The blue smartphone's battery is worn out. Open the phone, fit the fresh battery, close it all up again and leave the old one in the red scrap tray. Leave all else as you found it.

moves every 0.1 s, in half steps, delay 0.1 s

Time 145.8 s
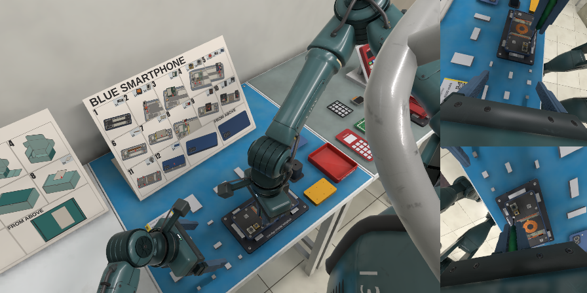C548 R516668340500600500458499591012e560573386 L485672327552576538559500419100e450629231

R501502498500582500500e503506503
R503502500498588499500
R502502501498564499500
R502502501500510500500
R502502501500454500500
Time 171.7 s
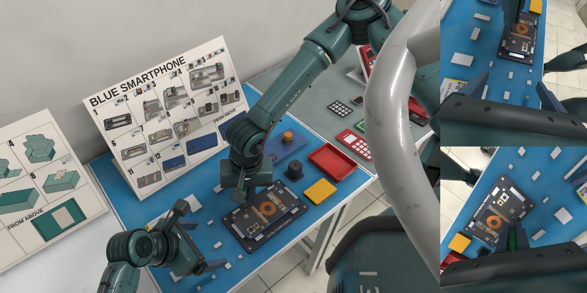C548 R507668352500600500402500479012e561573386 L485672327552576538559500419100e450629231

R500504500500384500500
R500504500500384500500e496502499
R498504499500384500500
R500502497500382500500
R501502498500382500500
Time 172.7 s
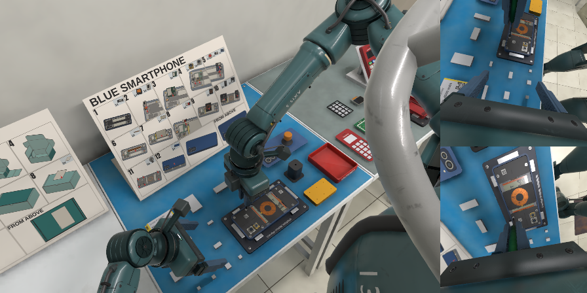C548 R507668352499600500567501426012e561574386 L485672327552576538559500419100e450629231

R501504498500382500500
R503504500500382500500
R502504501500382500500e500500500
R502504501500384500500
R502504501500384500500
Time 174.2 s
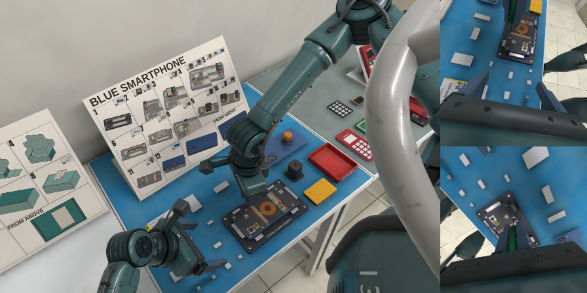C548 R507668352499600500466499594012e562574386 L485672327552576538559500419100e450629231

hold
hold
hold
R500502500
R502498501
R502494501
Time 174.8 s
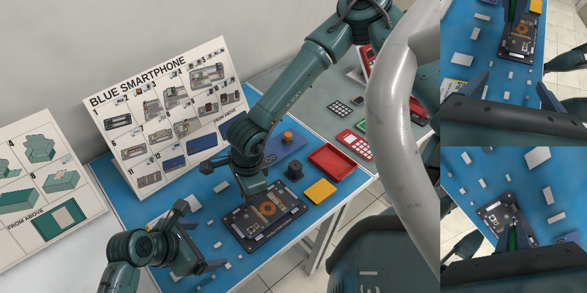C548 R507668352500600500466500594012e562574386 L485672327552576538559500419100e450629231

R502492501500508500500
R500494500500548500500e497494497
R498498499500594500500
R498500499500616500500
R500502497500620500500e498496499
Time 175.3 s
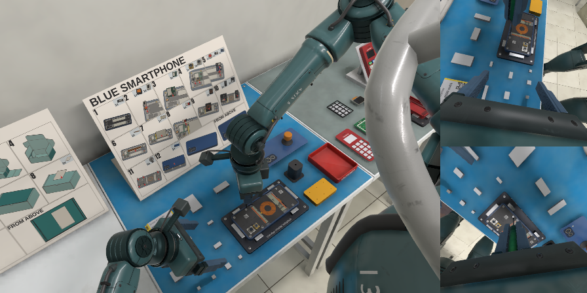C548 R507667352500600500510500600012e562573386 L485672327552576538559500419100e450629231

R501500498500620500500
R498498499500620500500
R498498499500620500500e498498499
R498500499500620500500
R498500499500622500500
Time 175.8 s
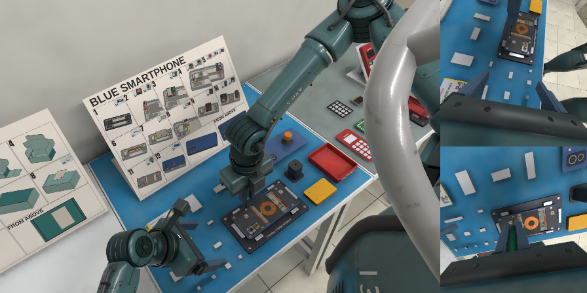C548 R507667352500600500588500547012e562573386 L485672327552576538559500419100e450629231

R497500500500622500500e500494500
R499500502500620500500
R497498500500620500500e506514505
R500500500500620500500
R500502503500622500500
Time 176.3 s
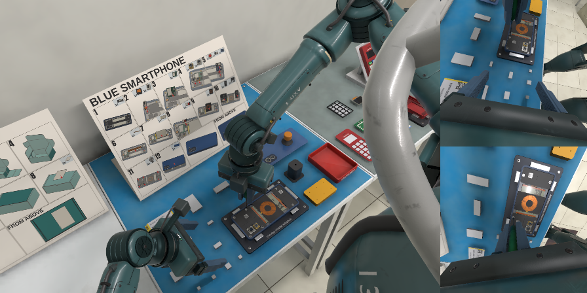C548 R507667352500600500582500443012e561573386 L485672327552576538559500419100e450629231

R499500502502622501500
R499500502502620501500
R500502500500620500500
R502502501500620500500e502498501
R502500501500622500500
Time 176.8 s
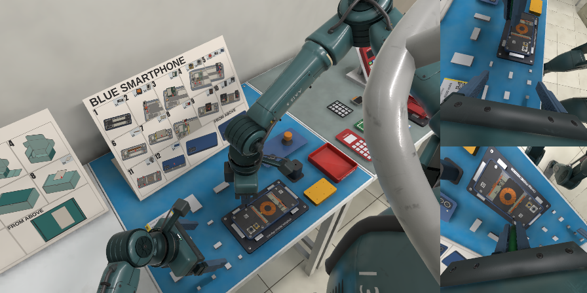C548 R507667352500600500487500401012e563576387 L485672327552576538559500419100e450629231

R500498500500620500500
R502500501500620500500e500500500
R500500503500622500500
R500500500500622500500
R501500498500620500500e500498500
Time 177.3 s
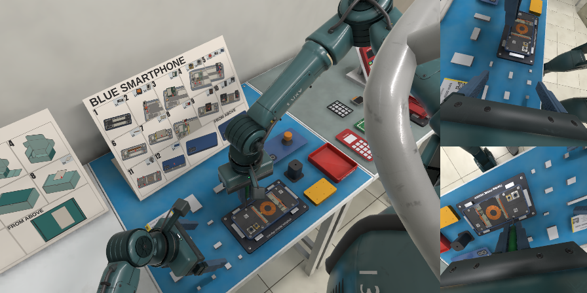C548 R507667352500600500403500477012e563576387 L485672327552576538559500419100e450629231

R503502500500620500500
R503502500500614500500
R502506501500572500500
R500508500500528500500
R500508500e494500498
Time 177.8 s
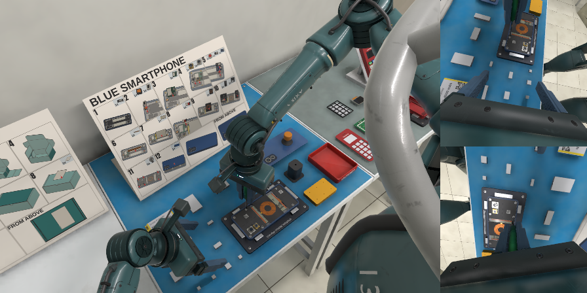C548 R507668352500600500418500558012e563576387 L485672327552576538559500419100e450629231

Re498494499
hold
hold
hold
R500504500
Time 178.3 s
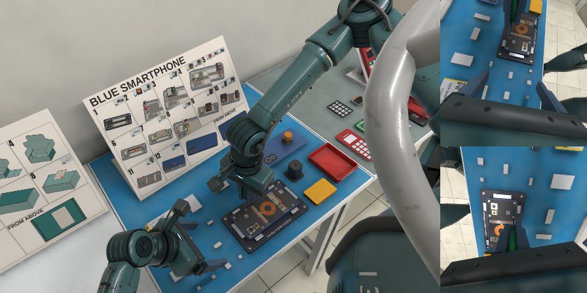C548 R507668352500600500420500560012e563576387 L485672327552576538559500419100e450629231

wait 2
R500504500500450500500
R500504500500402500500
R498504499500380500500e496500499
R498504499500378500500
R498504499500376500500
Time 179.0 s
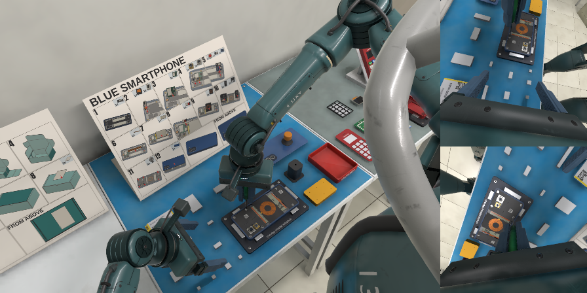C548 R507668352500600501400500509012e562576387 L485672327552576538559500419100e450629231

R500504500498376499500e500500500
R501504498498376499500
R501504498500376500500
R501504498500376500500e498496499
R501504498500378500500
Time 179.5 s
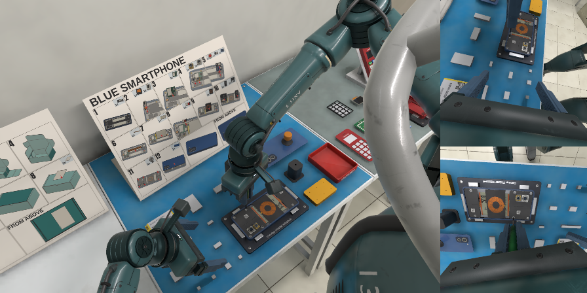C548 R507668352500600500447500415012e562576387 L485672327552576538559500419100e450629231

R501504498500378500500
R501504498501376498500
R501504498501376498500e496498499
R501504498500376500500
R503504500498376499500
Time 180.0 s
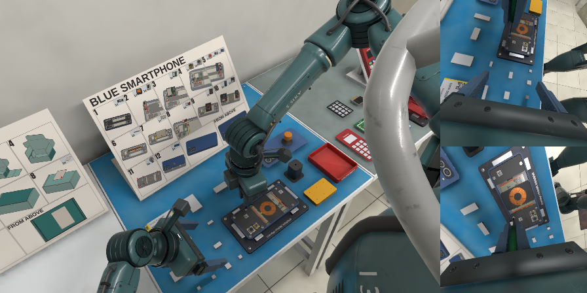C548 R507668352500600501551501414012e562575387 L485672327552576538559500419100e450629231

R503504500500376500500e498498499
R503504500501378498500
R503504500501378498500
R503504500501376498500
R503504500500376500500e500500500
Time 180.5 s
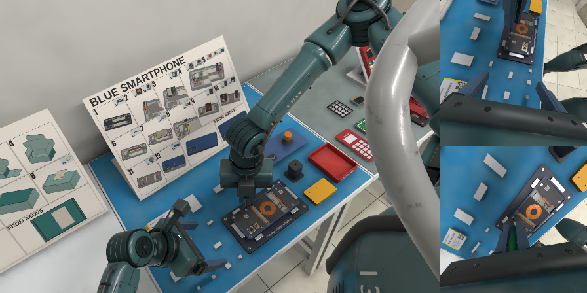C548 R507668352500600500600500506012e562575387 L485672327552576538559500419100e450629231

R502504501498376499500
R502504501500378497500
R502504501501378498500e500496500
R502504501500380500500
R502504501500396500500
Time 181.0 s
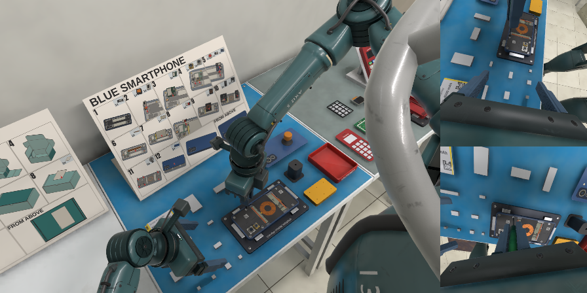C548 R507668352500600500540500592012e562575387 L485672327552576538559500419100e450629231

R502504501500418500500
R502504501500452500500
hold
hold
hold
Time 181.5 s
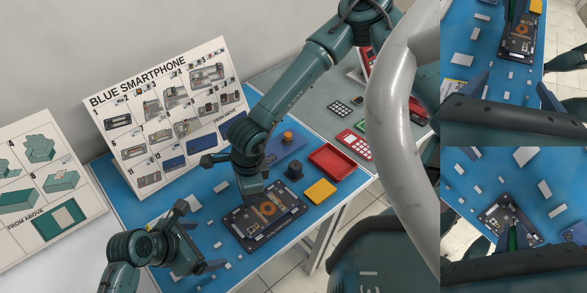C548 R507668352499600500482500598012e563575387 L485672327552576538559500419100e450629231

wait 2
R500504500501540498500e494496498
R500504500501580498500
R500504500500586500500
R500504500500564500500
R500504500500508500500
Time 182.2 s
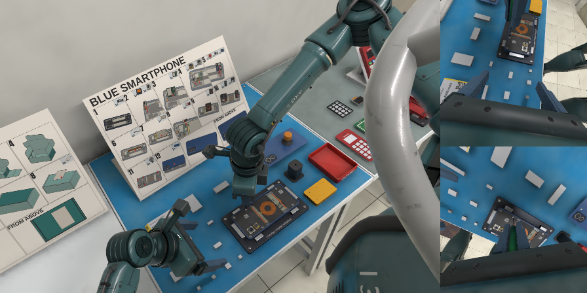C548 R507668352500600500530500595012e562575387 L485672327552576538559500419100e450629231

R500504500500454500500e500494500
R502502501500426500500
R502502501500422500500
R499502502500432500500
R500502500500446500500
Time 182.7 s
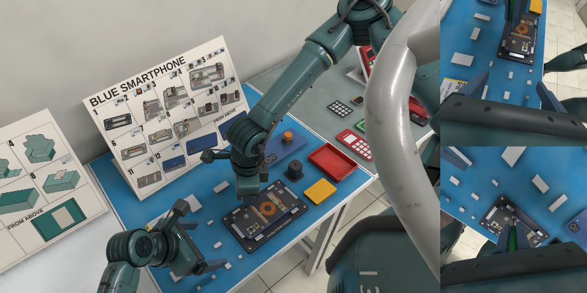C548 R507668352500600500493500600012e562575387 L485672327552576538559500419100e450629231

R500500500501468498500
R500498500
R500494500
R501492498500508500500
R504492495499546502500e501492498
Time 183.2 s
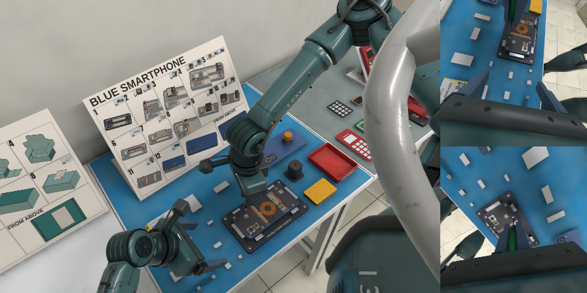C548 R507667352500600501469499595012e562574387 L485672327552576538559500419100e450629231

R506492490499588502500e501490498
R514494480500610500500e503490500
R523496472498614499500e503494500
R527498468500616500500
R525498467500616500500
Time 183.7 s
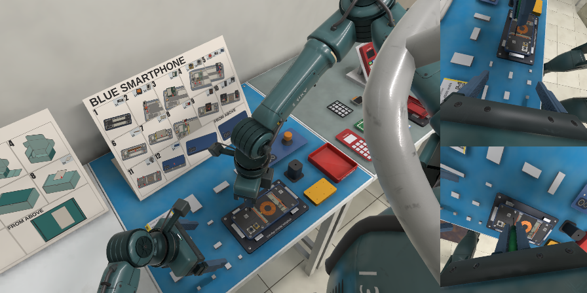C548 R510666349500600500540500592012e563573386 L485672327552576538559500419100e450629231

R524502468500616500500
R522504471499616502500e497506500
R516506477499616502500e497506500
R511506483498616499500e499510502
R506504492498616499500e502514501
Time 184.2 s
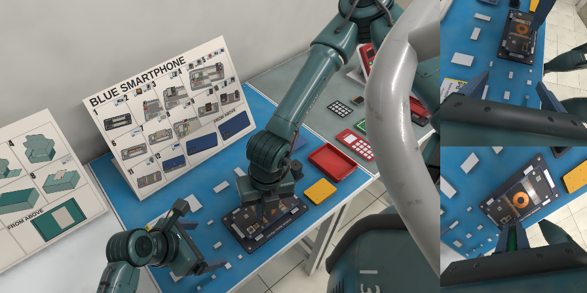C548 R516666341499600500599501511012e562574387 L485672327552576538559500419100e450628231

R501500498500616500500e505510504
R500500500500614500500
R499500502500606500500
R499500502500570500500
hold
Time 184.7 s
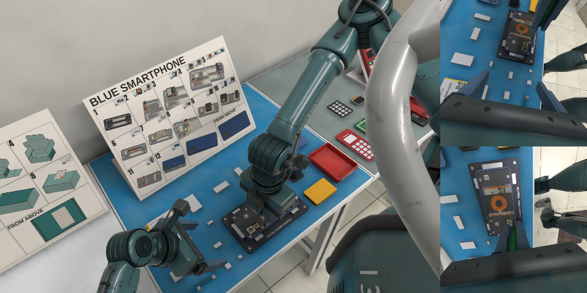C548 R517667340500600500561500421012e563577388 L485672327552576538559500419100e450629231

hold
R500500500502500501500
hold
R500500500500500500500
hold
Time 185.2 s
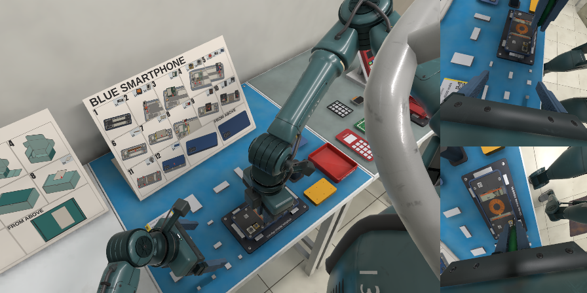C548 R517667340499600500551501414012e564578388 L485672327552576538559500419100e450629231

hold
R495502496
R492504494
R494506495
R498508499
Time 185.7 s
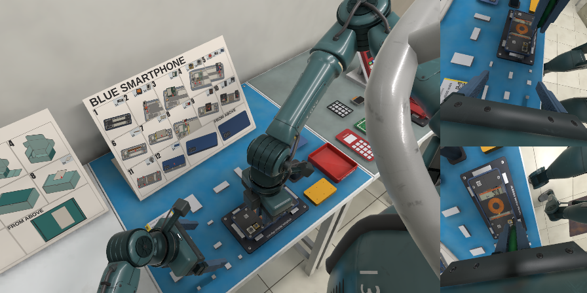C548 R516667339500600500551500414012e562578387 L485672327552576538559500419100e450629231

hold
hold
hold
hold
hold
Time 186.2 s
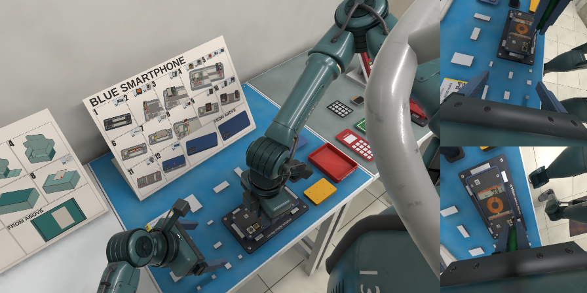C548 R516668339500600500551500414012e562578387 L485672327552576538559500419100e450629231

R499502502
hold
hold
hold
hold
R502498501
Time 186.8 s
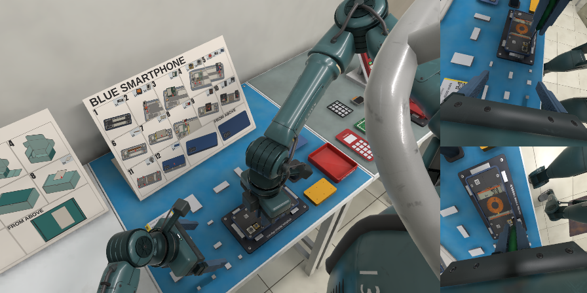C548 R516668339500600500551500414012e562579387 L485672327552576538559500419100e450629231

R500496503
R499492502
R500492500
hold
R500502500
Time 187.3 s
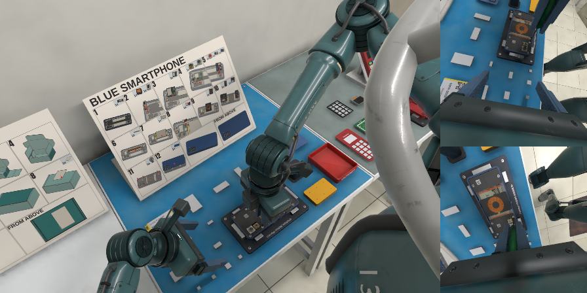C548 R516667339500600500551500414012e562578387 L485672327552576538559500419100e450629231

R499506502
R500508500e494496498
R500506500e494494498
Re498500499
R500502500
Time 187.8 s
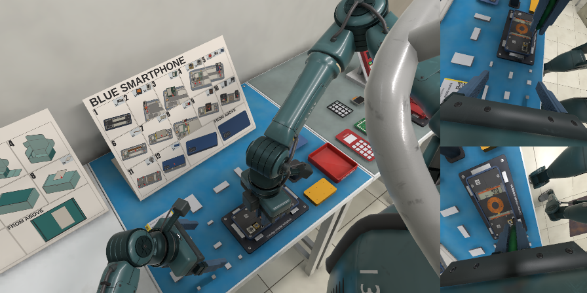C548 R516668339500600500551500414012e562577387 L485672327552576538559500419100e450628231

hold
hold
hold
hold
R500502500500456500500
R501502498500412500500
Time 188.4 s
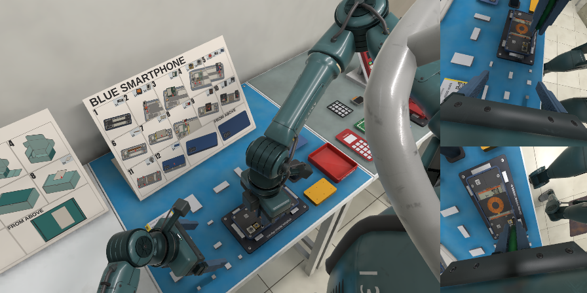C548 R516668339500600500551500414012e562578387 L485672327552576538559500419100e450629231

R501502498500392500500e494488495
R501502498500392500500
R501502498500390500500
R501502498500392500500e493490496
R501502498500392500500
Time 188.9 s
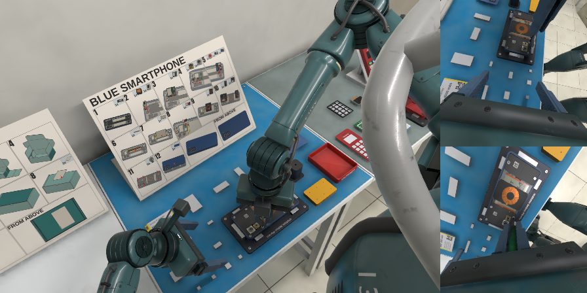C548 R516668339499600500600501495012e561575386 L485672327552576538559500419100e450629231

R502502501501392498500
R502502501501390498500
R502502501500390500500e494488495
R502502501500390500500
R502502501500392500500e507512504
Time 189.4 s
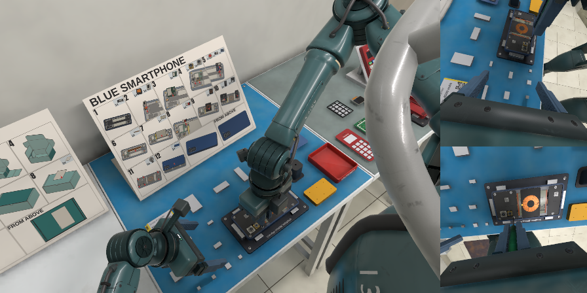C548 R516668339500600500567500575012e560573385 L485672327552576538559500419100e450629231

R502502501501392498500
R502502501501394498500
R499502502500408500500
R499502502500428500500
R500502500500460500500
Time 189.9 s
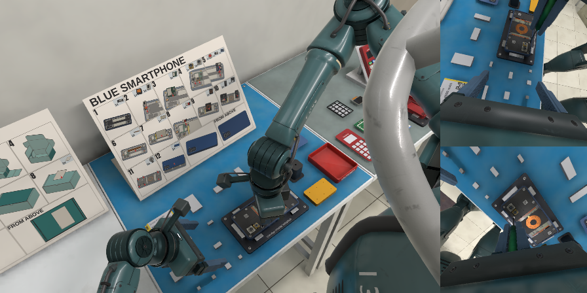C548 R516668339500600500479500598012e560574386 L485672327552576538558500419100e450629231

R500502500500486500500
hold
hold
R500500500500542500500
R501500498500582500500
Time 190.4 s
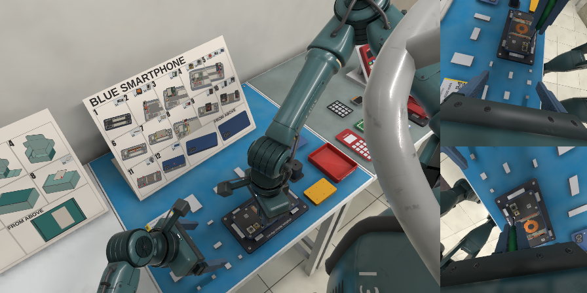C548 R516668340500600500462500592012e560573386 L485672327552576538559500419100e450629231

R500500497500588500500e499506502
R500500497500564500500
R500502500500508500500
R500502503500454500500
R500502503500424500500
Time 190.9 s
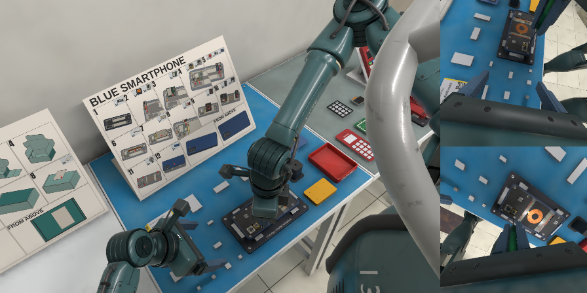C548 R516668339500600500507500600012e561574386 L485672327552576538559500419100e450629231

R500500503500422500500e497490495
R500500503500432500500
R499500502500446500500
R500498500500470500500
R500496500
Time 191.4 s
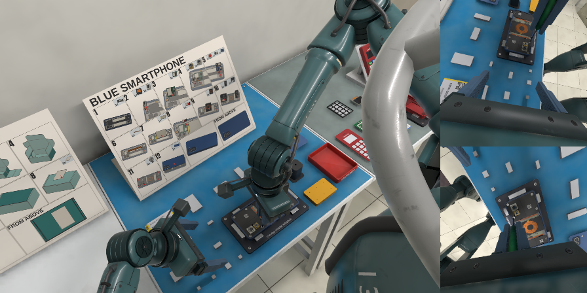C548 R516668340500600500453500588012e560573386 L485672327552576538558500419100e450629231

R500492500
R499490502500506500500
R503490505500540500500
R508492509500578500500e515496504
R513494513500598500500e522498508
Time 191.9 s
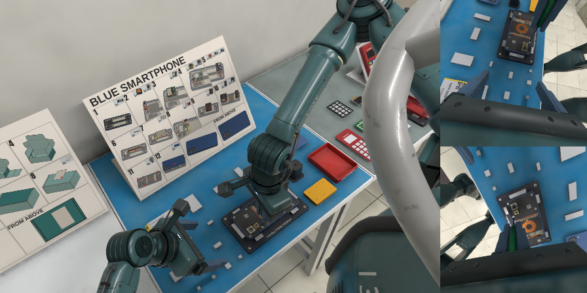C548 R516667340500600500460500591012e562572386 L485672327552576538559500419100e450629231

R514498517500600500500e525504511
R514506517500600500500e522510511
R511510512500602500500e516512508
R505508507500602500500e509512505
R502502501500594500500
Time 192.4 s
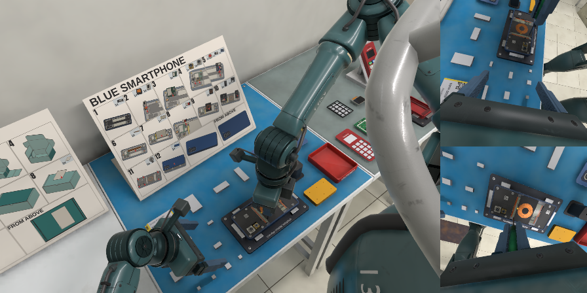C548 R520667344500600500547500588012e567573388 L485672327552576538559500419100e450629231

R498498499500560500500
hold
R500500500500504500500
hold
hold
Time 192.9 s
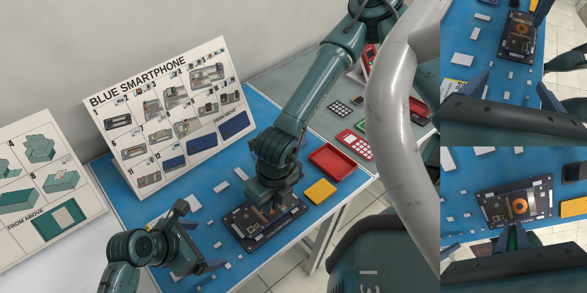C548 R520667344500600500581500558012e568575389 L485672327552576538559500419100e450629231

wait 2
R508488506
R520474517 L502500501500500500460
R540468536e577494515 L514500512501496498460
R563470553e618512518 L530498523503490497460
R575476563e639528512 L555496541507482495460
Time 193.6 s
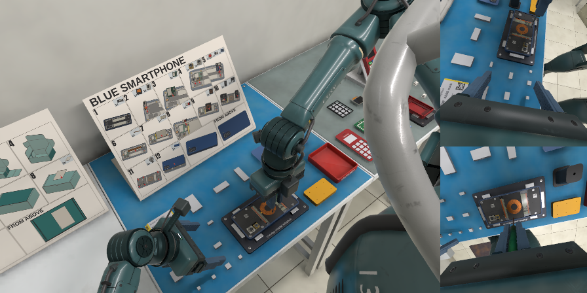C548 R524663348500600500581500559012e576573390 L486672328552576539559500420086e450629232

R577482564e641530500 L572494555508476494460
R569488561e624524489 L584494562509474492460
R557490553e603528482 L585496563509472492460
R539494538 L584496565511470491464
R523498522 L581500565511470491500
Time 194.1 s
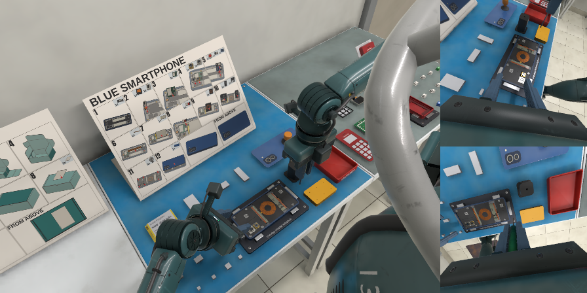C548 R544658365500600500581500559012e613582388 L506670343546569556576501436036e459638243

L574506570509470492500
L568510575508470494500
R500500500 L558516574505472497500
L547516568504474498500
L531512547503482500500
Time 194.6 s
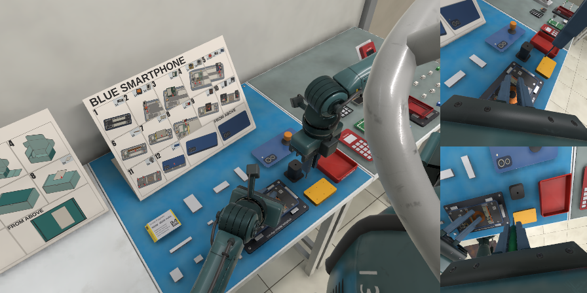C548 R545658366500600500581500559012e614582388 L523672360535563569589500455014e474647254

L515506526503490500500
L502502510
L502500504500498500500
hold
hold
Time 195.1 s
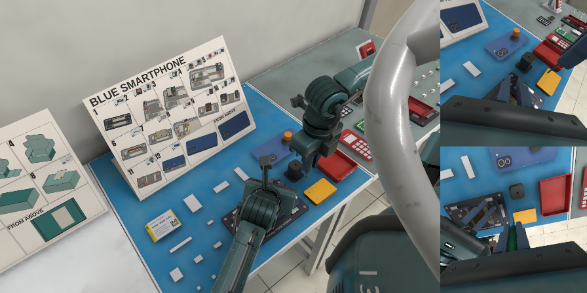C548 R545658366500600500581500559012e614582388 L528674367529561573593500463014e482650259

hold
hold
hold
R512498510 L496500492492510509503
R529498522 L493500484486520520500
R553498534 L491496477480526527500
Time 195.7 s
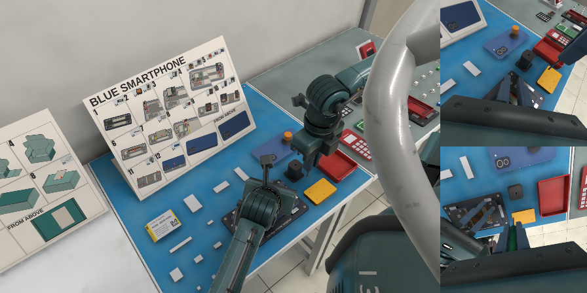C548 R548658368500600500581500559012e619583386 L527674366529567568590504457017e479647261

R572498542 L489496473476530532495
R573500543 L488494471475534533500
R563500537 L485496472473534535500
R541500526 L483498470473534532500
R523500516 L485500472473532532500
